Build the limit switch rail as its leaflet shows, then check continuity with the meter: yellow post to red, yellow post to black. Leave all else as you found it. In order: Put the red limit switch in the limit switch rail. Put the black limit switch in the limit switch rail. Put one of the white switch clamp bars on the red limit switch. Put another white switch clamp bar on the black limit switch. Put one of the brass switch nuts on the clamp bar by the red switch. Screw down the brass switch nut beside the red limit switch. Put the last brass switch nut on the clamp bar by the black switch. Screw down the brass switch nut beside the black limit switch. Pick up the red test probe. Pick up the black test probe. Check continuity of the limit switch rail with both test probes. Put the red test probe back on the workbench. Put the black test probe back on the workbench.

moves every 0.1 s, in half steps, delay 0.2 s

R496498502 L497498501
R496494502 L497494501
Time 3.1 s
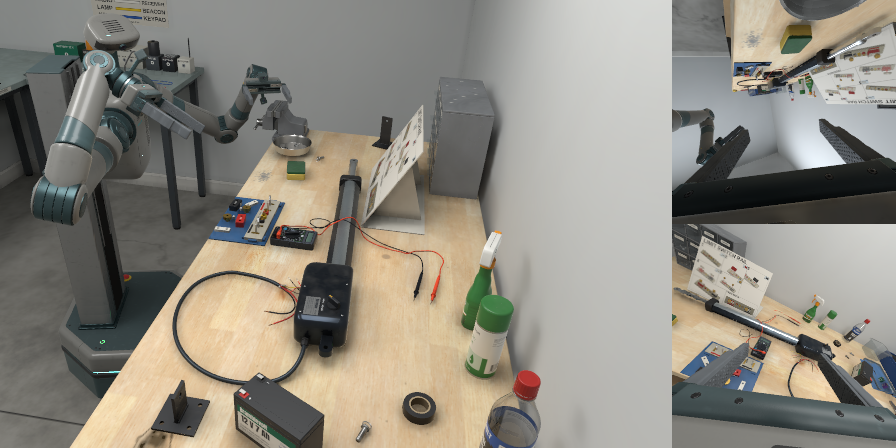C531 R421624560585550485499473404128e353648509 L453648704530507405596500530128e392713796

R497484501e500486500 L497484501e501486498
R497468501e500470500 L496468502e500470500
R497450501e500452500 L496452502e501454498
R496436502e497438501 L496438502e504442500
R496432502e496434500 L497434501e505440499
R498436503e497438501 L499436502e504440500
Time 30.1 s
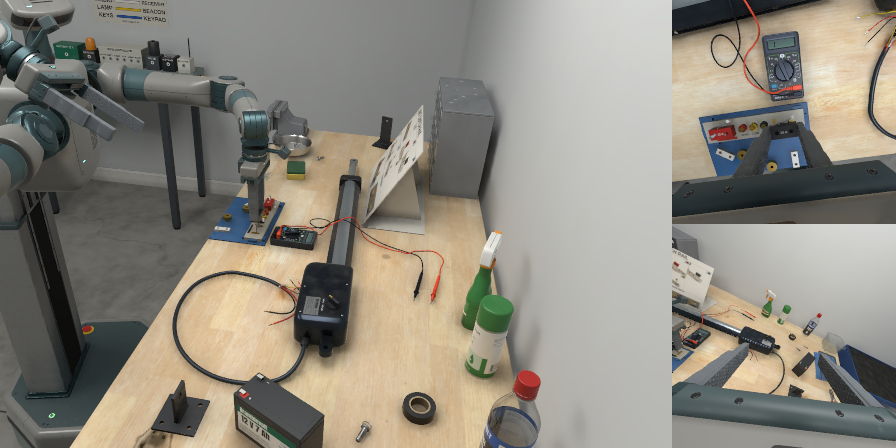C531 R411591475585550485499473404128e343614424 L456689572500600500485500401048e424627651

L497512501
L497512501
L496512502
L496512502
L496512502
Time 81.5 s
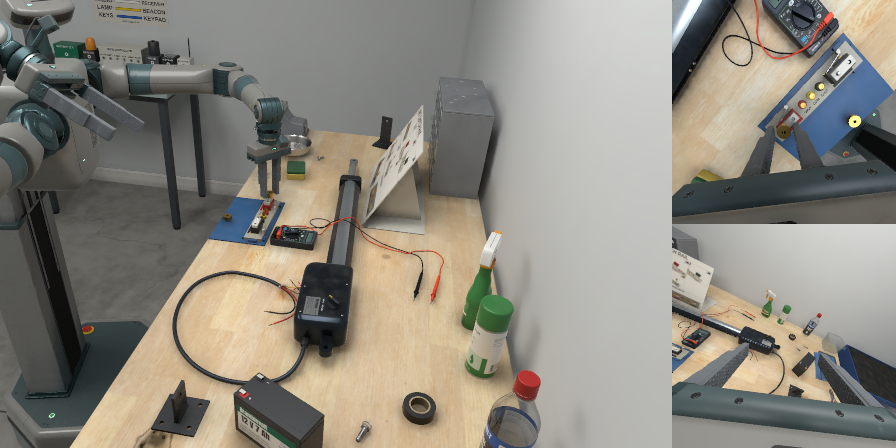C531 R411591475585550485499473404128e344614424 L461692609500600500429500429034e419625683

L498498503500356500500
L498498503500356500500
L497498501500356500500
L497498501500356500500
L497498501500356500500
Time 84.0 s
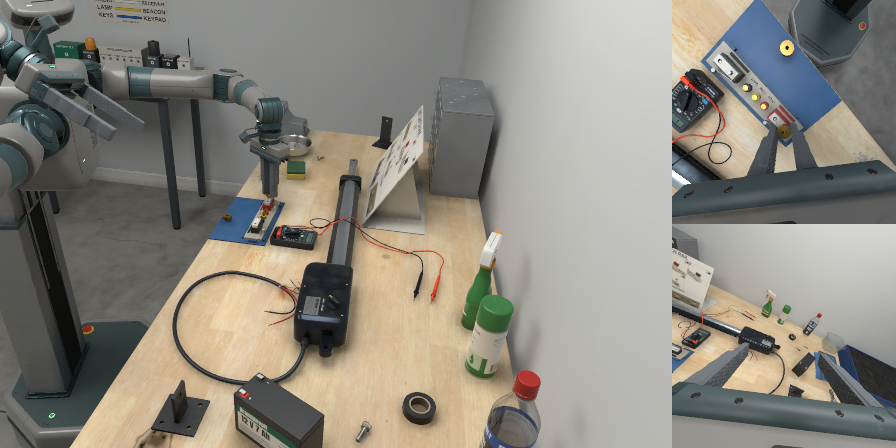C531 R411591475585550485499473404128e344614424 L461692609500600499425500566024e418630683

L497498501500514500500
L497498501500556500500
L497498501500600500500
L497498501500632500500
L497498501500644500500
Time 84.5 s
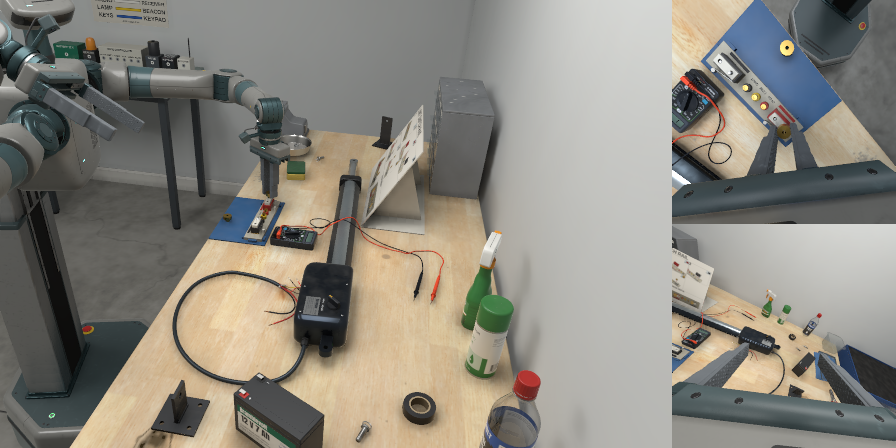C531 R411591475585550485499473404128e344614424 L461692609500600499430500571024e418630683

L496498502500646500500
L496498502500648500500
L496498502500648500500
L496498502500650500500
L497498501500650500500
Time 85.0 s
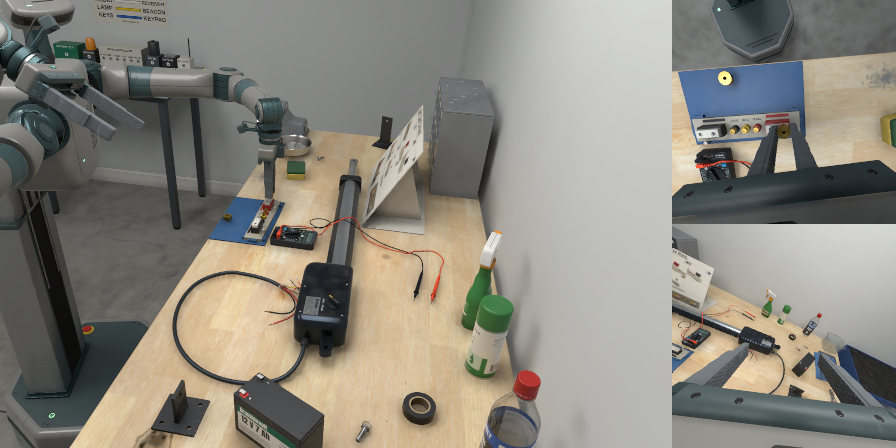C531 R411591475585550485499473404128e344614424 L461692609499600500519500598024e419629683

L497498501500650500500
L497498501500648500500
L497498501500644500500
L497498501500628500500
L497498501500612500500
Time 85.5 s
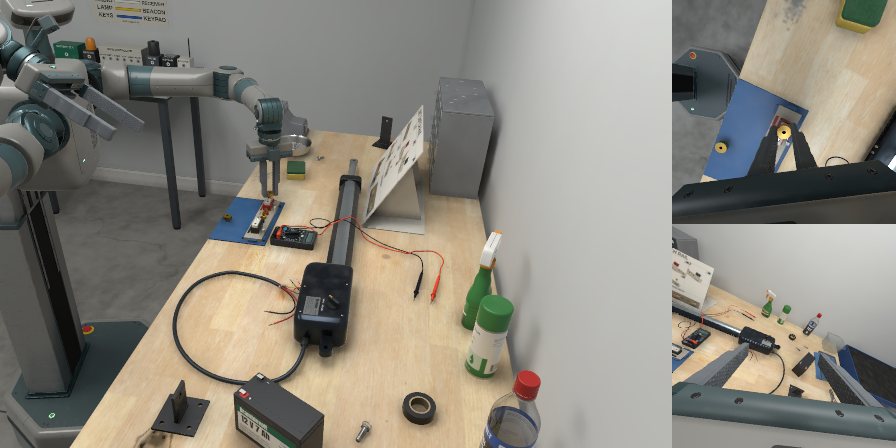C531 R411591475585550485499473404128e344614424 L461692609500600501591500542024e419627683

L497498501500600500500
L499498502500594500500
L499498502500592500500
L499498502500592500500
L499498502500592500500
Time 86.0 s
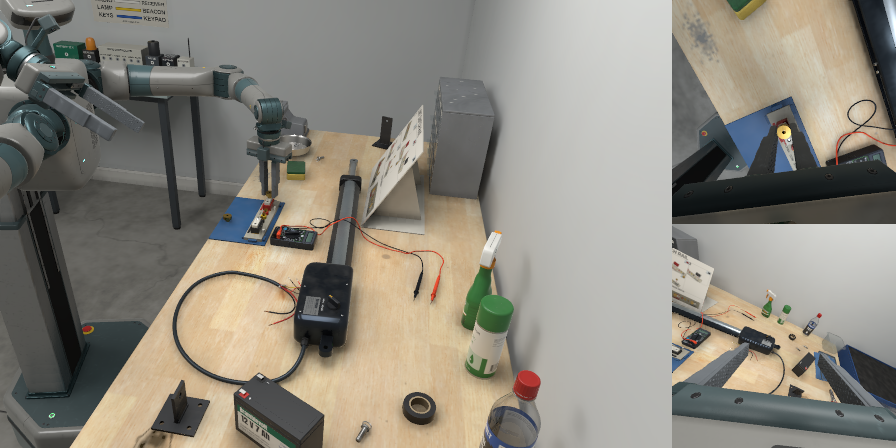C531 R411591475585550485499473404128e344614424 L461692609500600501589500454024e419627683

L497498501500592500500
L497498501500592500500
L497498501500588500500
L497498501500570500500
L497498501500480500500
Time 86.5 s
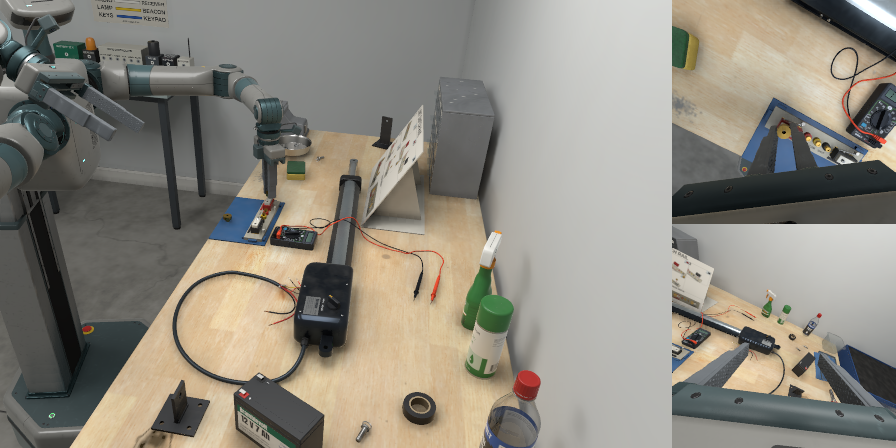C531 R411591475585550485499473404128e344614424 L461692609501600500543500410024e419626683

hold
hold
hold
hold
L499498502500528500500
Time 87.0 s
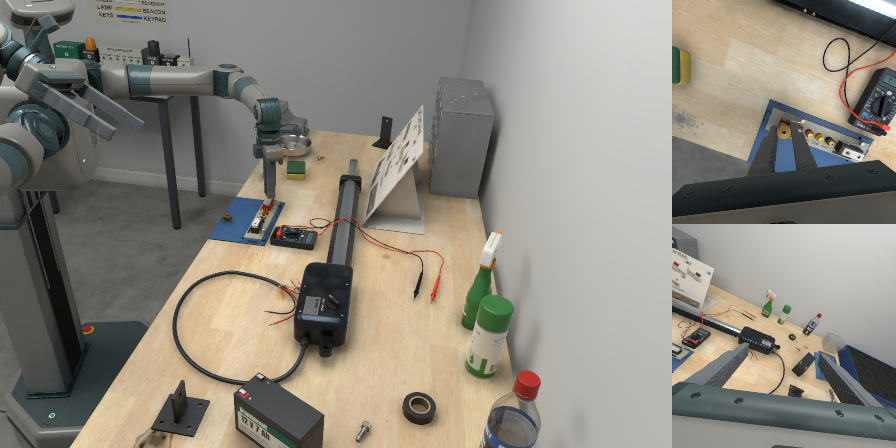C531 R411591475585550485499473404128e344614424 L461692609500600501538500407024e419626683

L499498502500560500500
L497498501500580500500
L497498501500582500500
L497498501500570500500
L499498502498556499500
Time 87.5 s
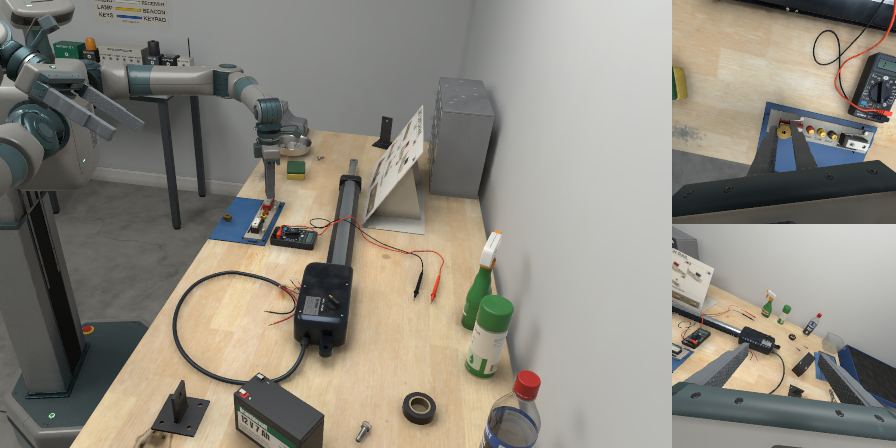C531 R411591475585550485499473404128e344614424 L461692609501600500522500403024e419626683

L499498502498536499500
hold
hold
L497498501500502500500
hold
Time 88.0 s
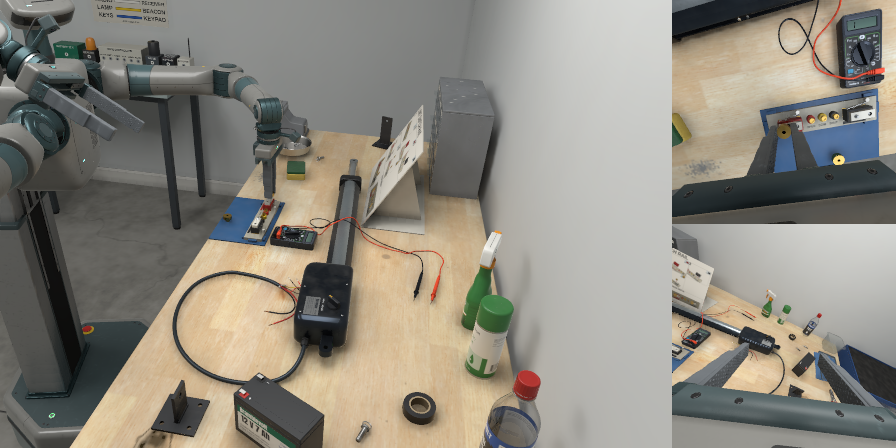C531 R411591475585550485499473404128e344614424 L461692609501600500480500402024e418626683

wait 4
L496498500
hold
hold
L497498501500516500500
L497498501500532500500
L497498501500544500500
L498498499500548500500
L498498499500550500500
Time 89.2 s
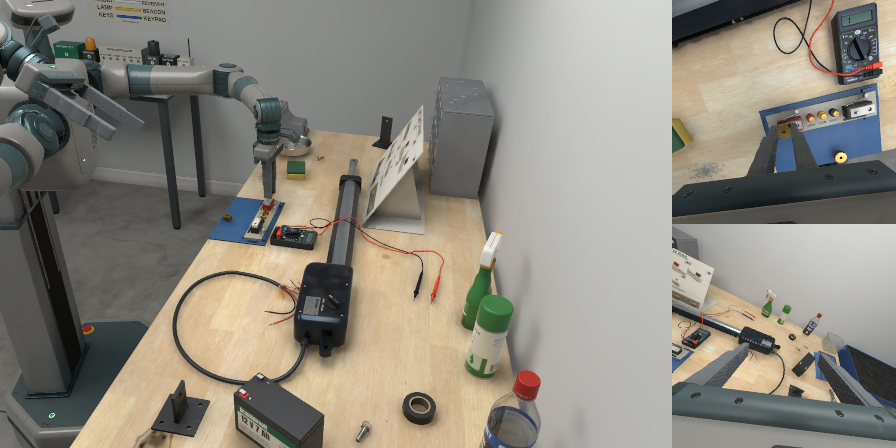C531 R411591475585550485499473404128e344614424 L461692609501600500476500403024e419626683

L499498502500492500500
hold
hold
L496498502
hold
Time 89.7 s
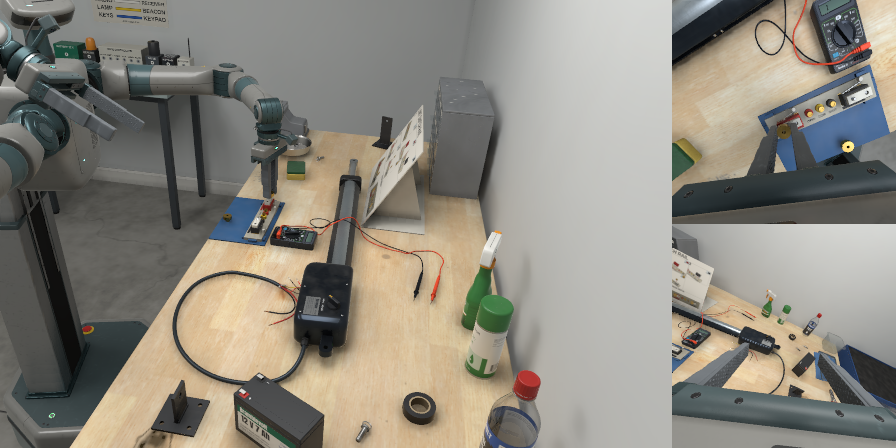C531 R411591475585550485499473404128e344614424 L461692609500600500457500410024e419626683

L496498502500502500500
L497498501500518500500
L497498501500534500500
L497498501500546500500
L497498501500550500500
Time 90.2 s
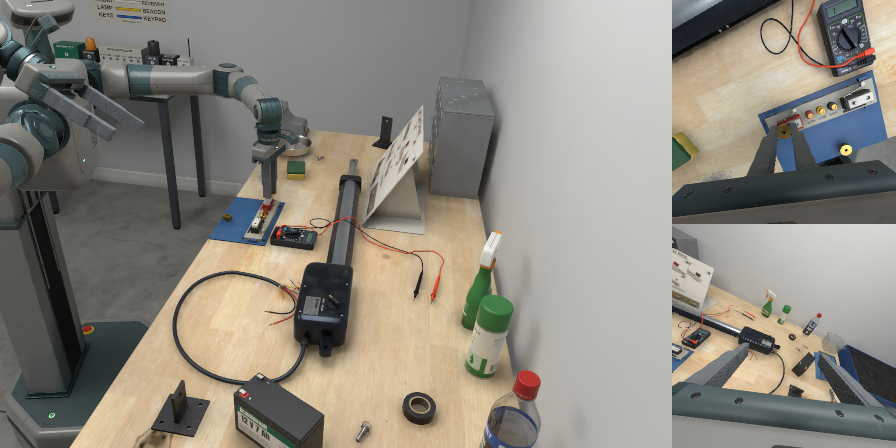C531 R411591475585550485499473404128e344614424 L461692609500600500461500408024e419626683

L497498501498548499500
L497498501498542499500
L497498501498528499500
L497498501500516500500
hold
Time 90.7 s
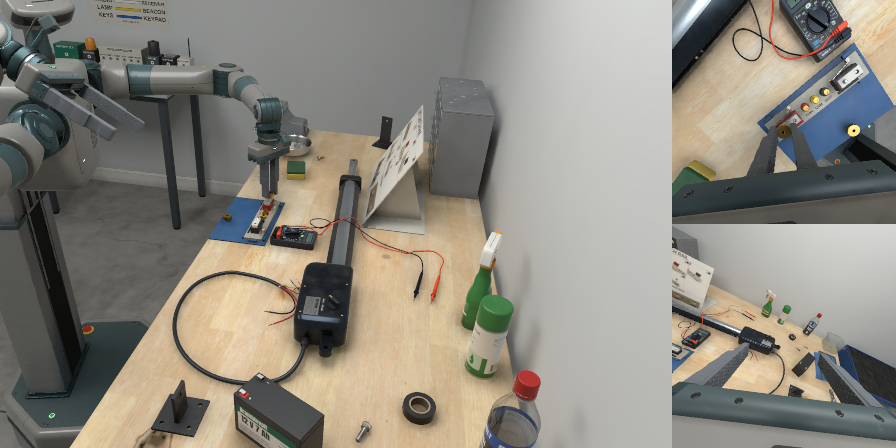C531 R411591475585550485499473404128e344614424 L461692609501600500434500425024e418626684

hold
hold
L497498501500500500512
hold
hold
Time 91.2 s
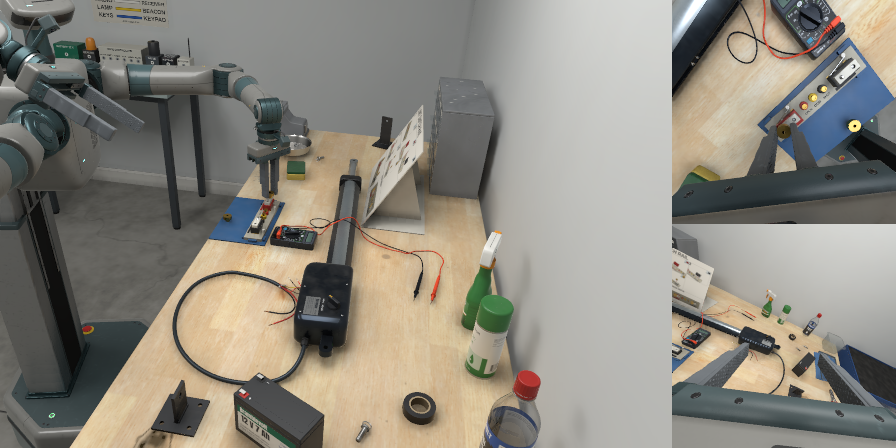C531 R411591475585550485499473404128e344614424 L461692609500600500431500428026e419626683

hold
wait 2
L496494502500498500500
L494476499500488500500
L487458495500472500500
L477460484500444500500
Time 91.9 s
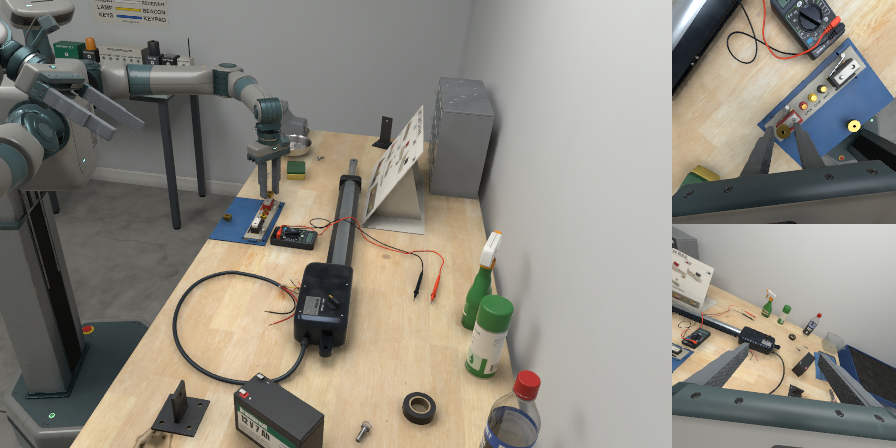C531 R411591475585550485499473404128e344614424 L461692609500600500431500428036e419626683

L465476477500418500503
L457490471500400500500
L455496470500392500500
L453498469500390500500
L455500470500388500500
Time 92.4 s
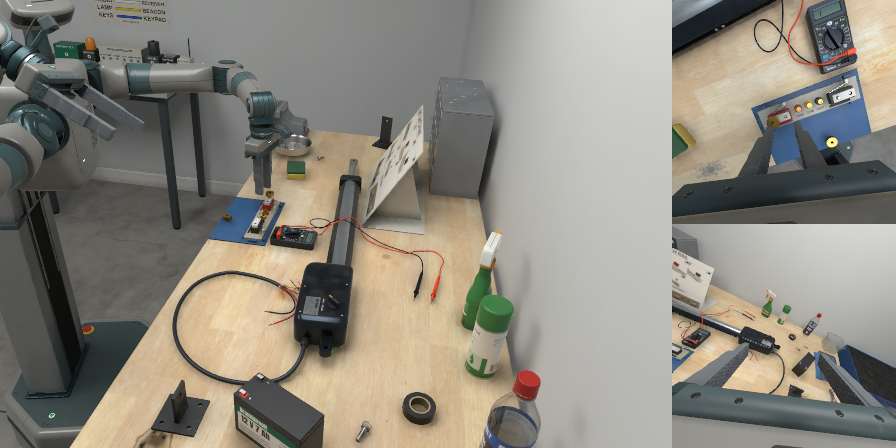C531 R411591475585550485499473404128e344614424 L456687606500600500464500407039e419623682

L453500469497388501500
L453498469497388501500
L453498469497388501500
L453498469500390500500
L455498470500390500500
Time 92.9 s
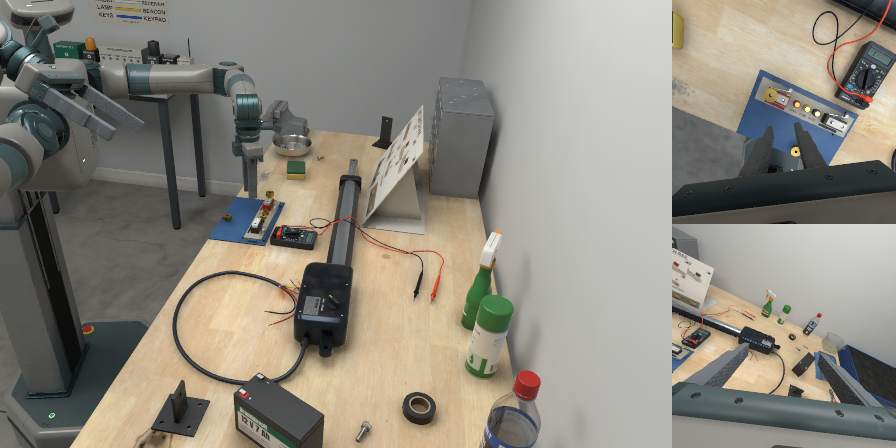C531 R411591475585550485499473404128e344614424 L447687598500600500548500412039e420623680

L453500469500390500500
L455504470500392500500e507502472
L453510469499400502500e507502472
L455522470499410502500e506510473
L459528472500424500500e505520475
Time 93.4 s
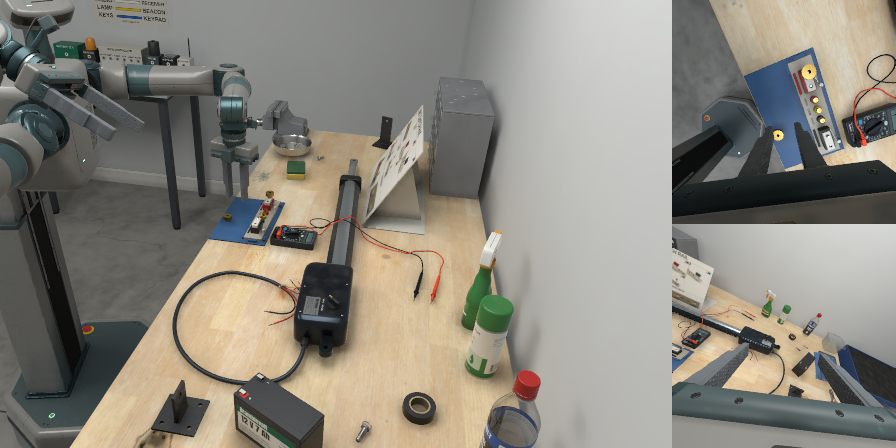C531 R411591475585550485499473404128e344614424 L439687592501600500593500463039e421624675

L471522479498450499500e504516481
L483512490e502512489
hold
hold
hold
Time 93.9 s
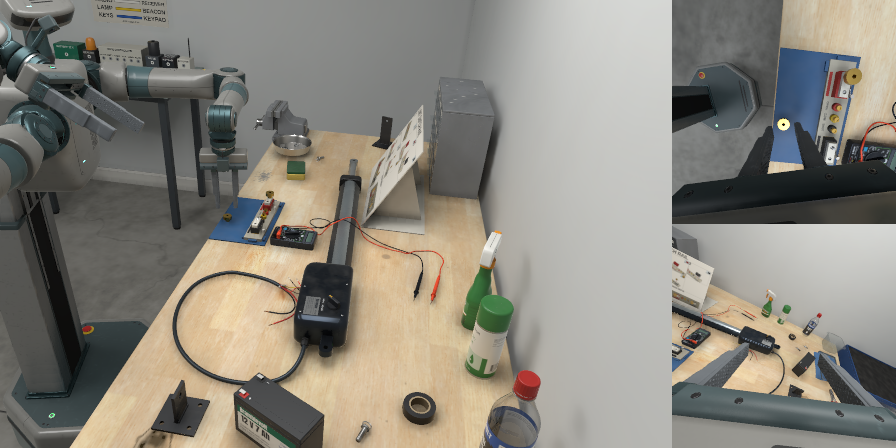C531 R411591475585550485499473404128e343614424 L432691587500600500599500511039e422626671

L499498502500500500500
hold
L499502502
L499516502
L499532502
L498542503
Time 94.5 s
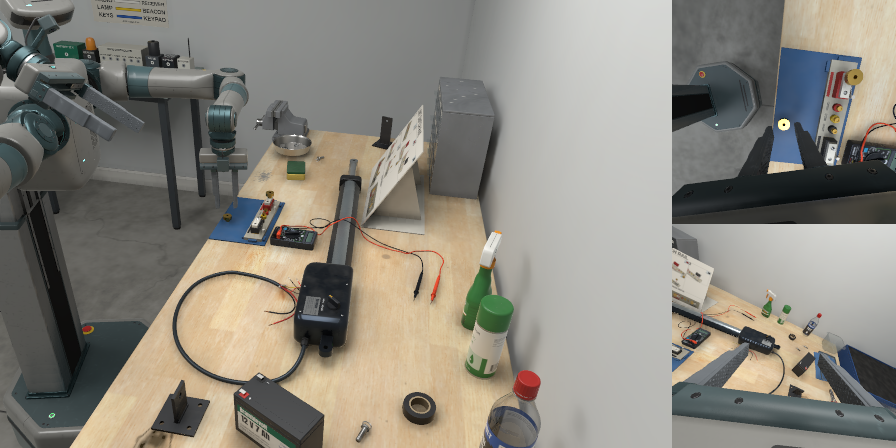C531 R411591475585550485499473404128e344614424 L432691587500600500599500511039e422626671

L496544502499500502500
L496536502
L497526501
hold
hold
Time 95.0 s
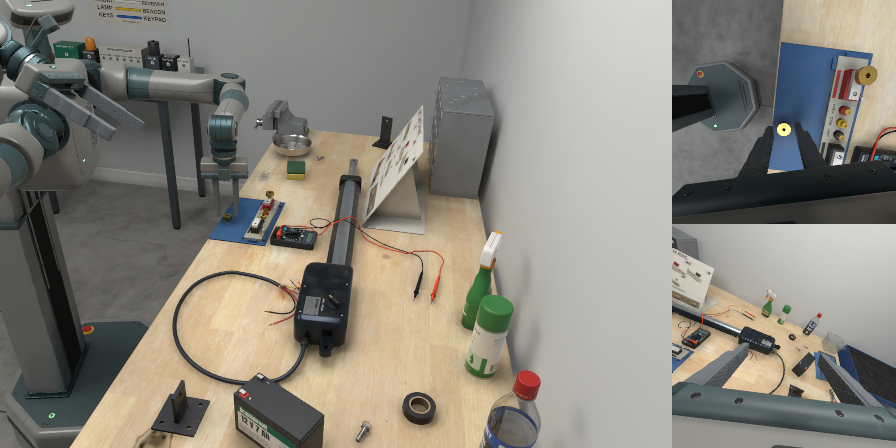C531 R411591475585550485499473404128e344614424 L432698587500600500599500511039e421631671

hold
L499498502500500500478
hold
hold
hold
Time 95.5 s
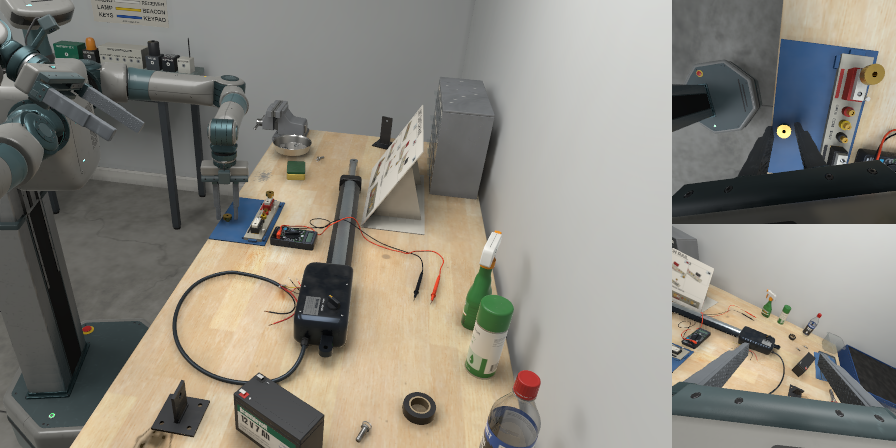C531 R411591475585550485499473404128e344614424 L432701587499600500599501511031e421632671

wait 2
L496468502501500498490
L497440501
L499416502499498497500
L500414500498490499500
L505428499500472500500
